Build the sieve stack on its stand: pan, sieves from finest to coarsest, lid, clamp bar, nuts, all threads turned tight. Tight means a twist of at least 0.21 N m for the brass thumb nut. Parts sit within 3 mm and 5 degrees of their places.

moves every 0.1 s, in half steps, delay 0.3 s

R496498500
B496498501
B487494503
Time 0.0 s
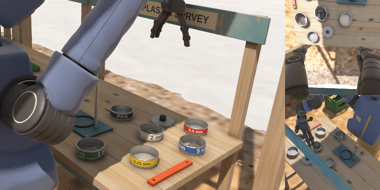C521 R537572612500600500429500571152t500408677i515590678m485590678e509486501

B475489505
B462484508
R494492494 B453480510
B446476511
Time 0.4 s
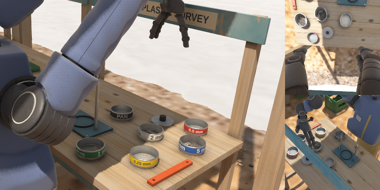C521 R534572609500600499429500570152t500408677i515590678m485590678e507485496

B442474512
B443475512
B446477511
B451475514
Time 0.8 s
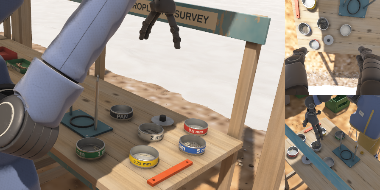C521 R521571590500600500427500568152t500408677i515590678m485590678e498486478

B461477513
B472486505
B483495500
hold
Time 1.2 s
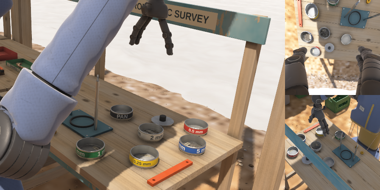C521 R512573576499600500425499566152t500408677i515590678m485590678e490484463

hold
hold
hold
hold
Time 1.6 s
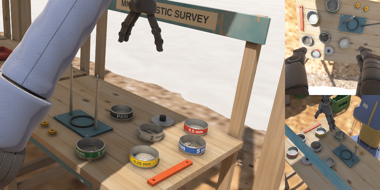C521 R507573572500600499424500565152t500408677i515590678m485590678e488486459

hold
hold
hold
hold
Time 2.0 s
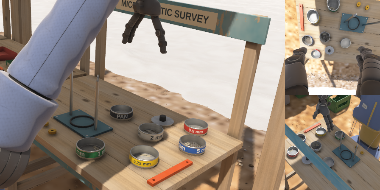C521 R507571570500600500424500565152t500408677i515590678m485590678e488485457

hold
E503497
E518479
E543450
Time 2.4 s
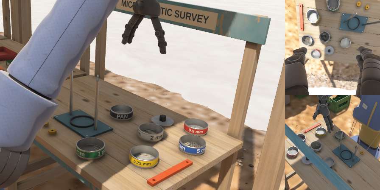C521 R508572571500600500424500565152t500408677i515590678m485590678e488486458

E565424
E573415
E560431
hold
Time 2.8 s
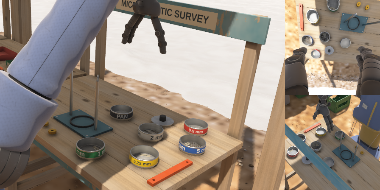C521 R508572571500600500424500565152t500408677i515590678m485590678e488485458

hold
hold
hold
hold
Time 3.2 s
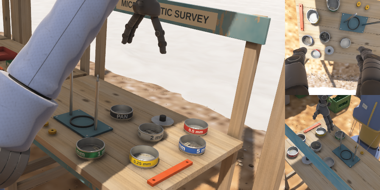C521 R508571571500600500424500565152t500408677i515590678m485590678e488485458

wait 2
R497504502t500508500i500492500m500492500
R493510504500498500500t500512500i500488500m500488500
R490522509500496500500t500511500i500489500m500489500
R488530515500494500500t500509499i500490499m500490499
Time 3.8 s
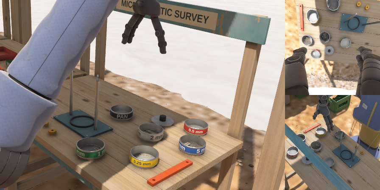C521 R508572571500600500424500565152t500410677i515589678m485589678e488486458

R486544519500494500500t500507500i500489500m500489500
R482556524500492500500t500506500i500490500m500490500
R480570531500488500500t500506500i500495500m500495500
R477578537502486499500t500507500i500497500m500497500e524540539
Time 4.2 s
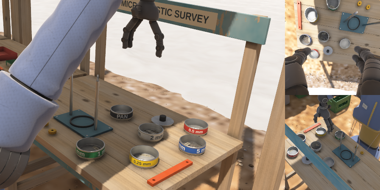C521 R506578574500600500422500562127t500423677i515573678m485573678e491489461

R474590540502486499500t500503501i500494500m500494500e525544544
R470594542502484499500t500498500i500498500m500498500e524548546
R471594543503484501500t500501500e522552550
R471596543503484501500t500512500i500492500m500492500
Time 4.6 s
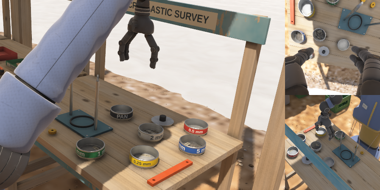C521 R502595581500600499416501555114t500431677i515567678m485567678e495496468

R473596542500484500500t500503500i500501500m500501500
R472594541500486500500
R474590540503486501500t500495499
R477584537503486501500t500498499e508552548
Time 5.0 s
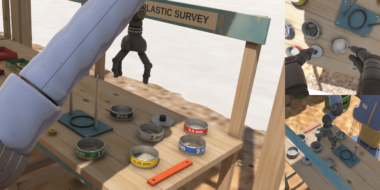C521 R497616590500600499411500545102t500437677i515561678m485561678e497506479

R479574533502488499500e499544544
R480560528502490499500
R483548521503492501500
R487538516503494501500
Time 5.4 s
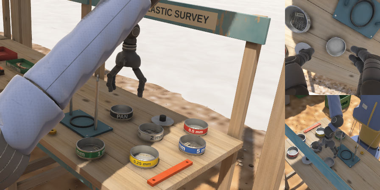C521 R492634598500600499407500536111t500432677i515566678m485566678e497515490

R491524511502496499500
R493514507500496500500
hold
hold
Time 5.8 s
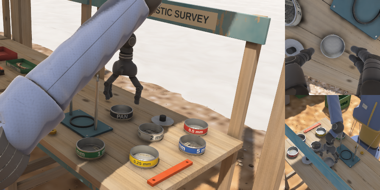C521 R490642602500600500405500532111t500432677i515566678m485566678e497520493

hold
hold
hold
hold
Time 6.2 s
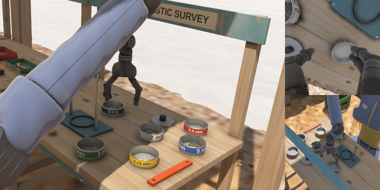C521 R489644602500600500405500530111t500432677i515566678m485566678e497521495

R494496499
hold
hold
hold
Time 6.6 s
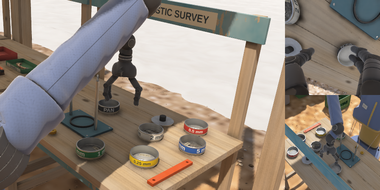C521 R489644603500600500405500530111t500432677i515566678m485566678e497521495

R495498503
R488498508500498500500
R480500516500494500500
R471500522500490500500
R463500527499488498500
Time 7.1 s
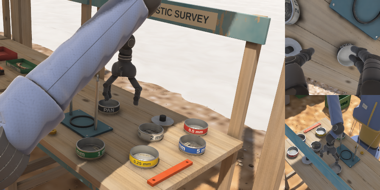C521 R489643603500600500405500530111t500432677i515566678m485566678e496521495

R459500532502488499500e462510533
R459500535502486499500
R461500531500486500500
R462500530500488500500
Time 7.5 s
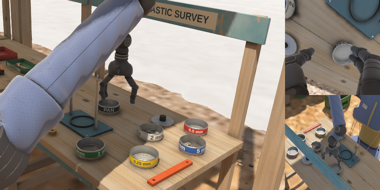C521 R483644608500600499403500523111t500432677i515566678m485566678e490522500

R469500526500490500500e483524528
R476500518502492499500e496526522
R483500511e503524515
R491500504500498500500e502518511
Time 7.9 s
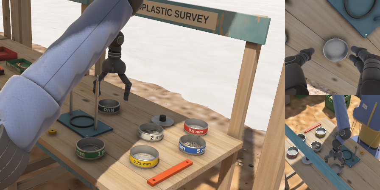C521 R475644615500600500401500514111t500432677i515566678m485566678e483524506

Re502512506
R497498499
hold
hold
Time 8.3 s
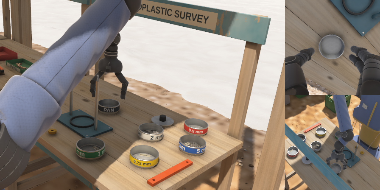C521 R473644617500600500401500511111t500432677i515566678m485566678e483526507

R497504499
R497512499
R499526498
R499538498t500506500i500497500m500497500
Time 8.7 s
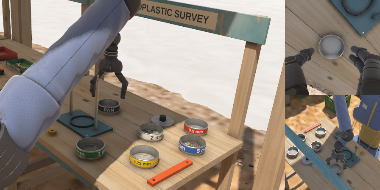C521 R473644617500600500401500511111t500432677i515566678m485566678e483527508

R498544497t500507500i500496500m500496500
R497540499i500496500m500496500
R497528499t500502500i500496500m500496500
R497518499t500496500i500496500m500496500
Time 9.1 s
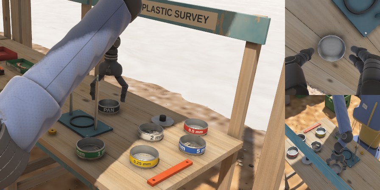C521 R473651617500600499401500511107t500435677i515565678m485565678e485531509

R497508499t500496500i500496500m500496500
Ri500496500m500500499
Ri500495500m500501500
hold
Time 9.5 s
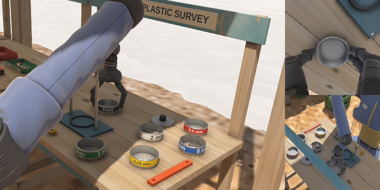C521 R473656617500600499401500511101t500437677i515561678m485561678e486533510

Rt500504500i500499500m500498500
Rt500508500i500498500m500494500
Rt500512500i500495500m500491500
Rt500512500i500492500m500492500
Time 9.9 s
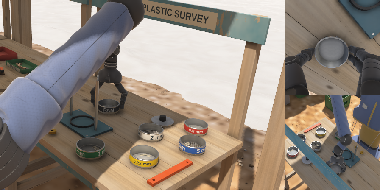C521 R473657617500600500401500511100t500435676i515557678m485560678e486534510

Rt500511500i500490500m500491500
R497492499t500511500
R496486498m500491500
R494472494
R492460491502498499500
R491444487
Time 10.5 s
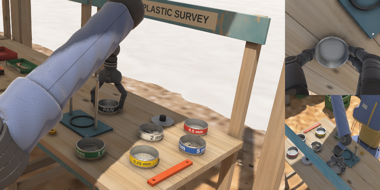C521 R473656617500600500401500511096t500438676i515556678m485558678e486533510

R488434482500498500500e490464482
R485420478e484454477
R483410475498498501500
R483400471500496500500
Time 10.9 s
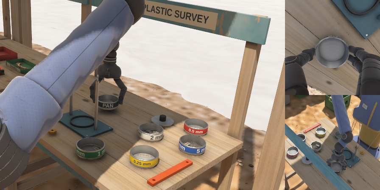C521 R472649615500600501401500510096t500438676i515556678m485557678e486529507

R479396468499496498500
R478392467497496499500
R477394465498496501500e475444463
R474400462498496501500e479444458
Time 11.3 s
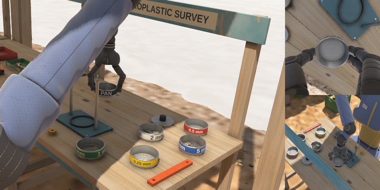C521 R469628609500600501400500508096t500438676i515556678m485557678e483513497

R470406455e481448457
R466418446499496498500
R464432440
R460450438498496501500
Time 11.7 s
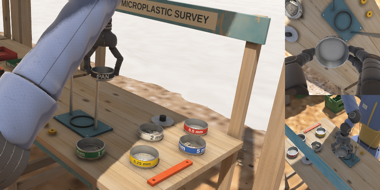C521 R464607601500600501400500505096t500438676i515556678m485557678e478500487

R460470437
R463496441498496501500e523488466
R465520444e529498475
R469544454e538512489
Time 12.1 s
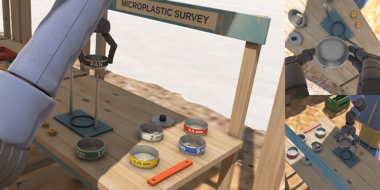C521 R458595590500600501400500503096t500438676i515556678m485557678e479493478

R475562463498498501500
R483582475
R488594486
R494602494e540552534
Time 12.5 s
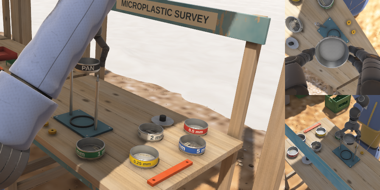C521 R450600578500600501400500501096t500438676i515556678m485557678e486493472

R496604498e533552535
R496602498e532554536
R498596497e531554535
R497584499e526550531
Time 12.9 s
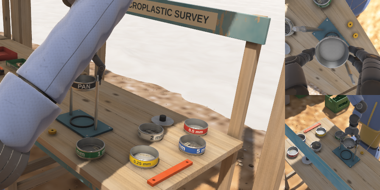C521 R449621576500600500400500500096t500438676i515556678m485557678e493503479

R497570499e521544527
R497554499e517536522
R497544499e514530517
R497528499
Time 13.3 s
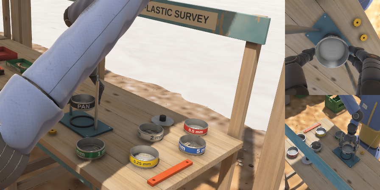C521 R449639575500600500400500501096t500438676i515556678m485557678e497510484

R497516499
R497504499
R497500499
hold
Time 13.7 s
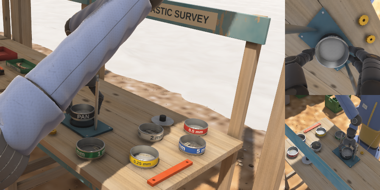C521 R449649575500600500400500500096t500438676i515556678m485557678e499516488

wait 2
R499498498
R499502498
R499506496
R499506496
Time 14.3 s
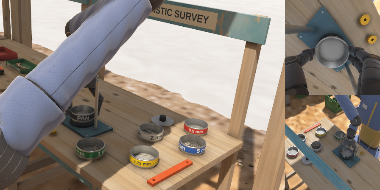C521 R449650575500600500400500500096t500438676i515556678m485557678e499516488

R499506496
R499508498
R497510499
R497510499
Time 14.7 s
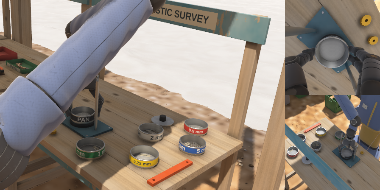C521 R449651575500600500400500500096t500438676i515556678m485557678e500517488

R497508499
R497508499
R497506499
hold
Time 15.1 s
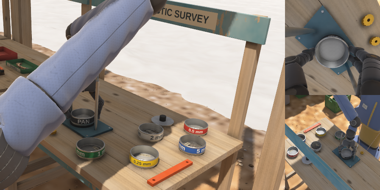C521 R450654575500600500400500500096t500438676i515556678m485557678e501519489

hold
Rt500509500i500493500m500494500
R497500499t500503500i500498500m500498500
Rt500499500i500501500m500501500
Rt500498500i500502500m500502500
Rt500497500i500503500m500503500
Rt500496500i500504500m500504500
Rt500494500i500508500m500507500
Rt500497500
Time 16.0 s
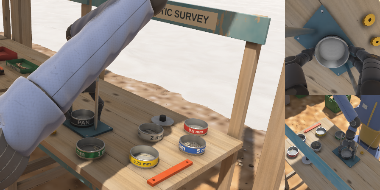C521 R449655575500600500400500500101t500435676i515559678m485560678e501519489

hold
hold
R497492499
R497484499
R499472498
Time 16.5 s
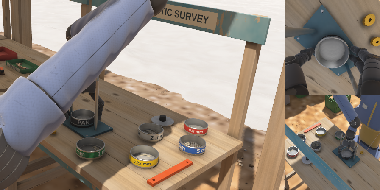C521 R449655575500600500400500500112t500432676i515566678m485566678e501519489

R501462497e497480485
R502446496
R503432493
R508418490
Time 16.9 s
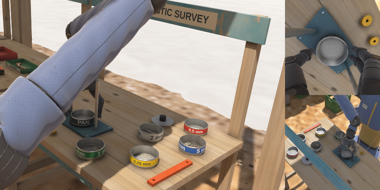C521 R450651574500600500400500500112t500432676i515566678m485566678e501518488

R511408488e494454456
R515402480e494450448
R521400474e499452441
R531408464e507458435
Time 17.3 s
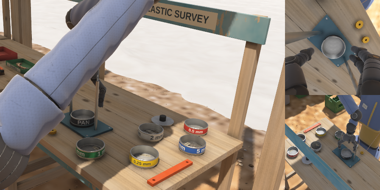C521 R452634572500600500400500500112t500432676i515566678m485566678e499507479

R537420458
R547432449
R552446445
R558468439e531484428
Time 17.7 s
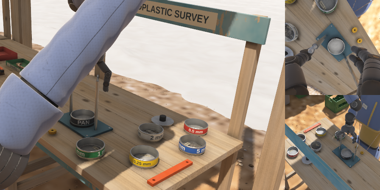C521 R458614565500600501400500500112t500432676i515566678m485566678e500497465

R562488434499500498500e536492428
R567506431e547504430
R567520431e553516435
R565534432e555522439
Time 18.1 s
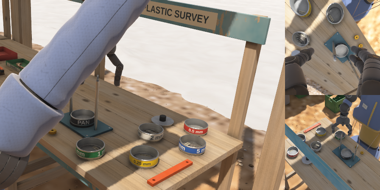C521 R471607553500600501400500500112t500432676i515566678m485566678e506493449

R562548431e555528442
R562558434e555534446
R560564435e555538449
R560566435e555540449
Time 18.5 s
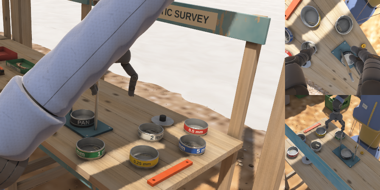C521 R485614538500600501400500500112t500432676i515566678m485566678e517497435

R560566435e553542450
R558562439e564560452
R552558445e570574453
R546552450
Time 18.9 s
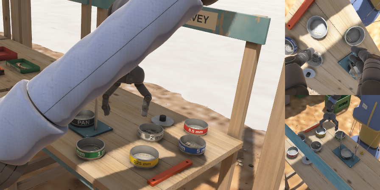C521 R497626526500600500400500500112t500432676i515566678m485566678e525502427

R537542458
R528532467
R522526475e531538474
R516516484e531542482
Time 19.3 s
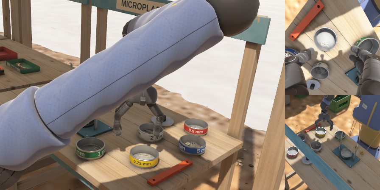C521 R509640514500600500400500500112t500432676i515566678m485566678e539516415

R508508490e525538488
R501502494
hold
hold
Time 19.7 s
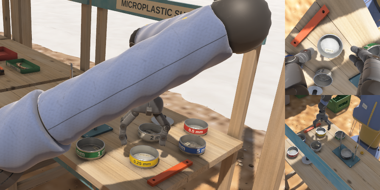C521 R513644510500600500400500500112t500432676i515566678m485566678e544523411

hold
R500504500
R500512500
R502526499
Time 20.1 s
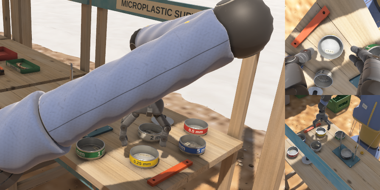C521 R513644510500600500400500500112t500432676i515566678m485566678e544523411

R502536499t500509500i500496500m500495500
R502542499t500510500
R501540502t500508500i500496500m500495500
R500530500t500501500i500496500m500495500e512520507
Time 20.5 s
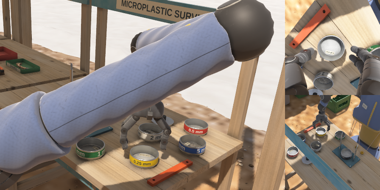C521 R514649510500600500400500500110t500433676i515565678m485566678e546526412

R497518499t500495500i500496500m500499500e508512502
R496508498i500495500e506508498
Rt500496500i500495500
Ri500495500
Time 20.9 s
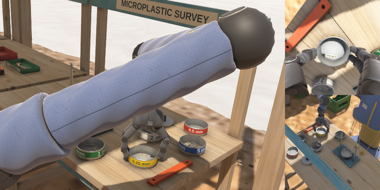C521 R514656510500600500400500500100t500438676i515561678m485561678e547530414

Ri500495500
Ri500495500
Rt500504500i500499500m500498500
Rt500509501i500497500m500495501
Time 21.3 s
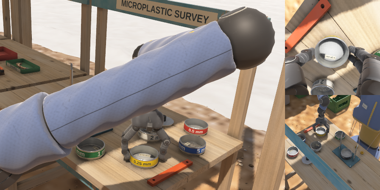C521 R514657509500600500400500500101t500434676i515556678m485561678e547530414

Rt500513501i500494500m500492501
Rt500512500i500492499m500492500
R497492502t500512500i500489500m500492500
R495486503
R490474507t500511500
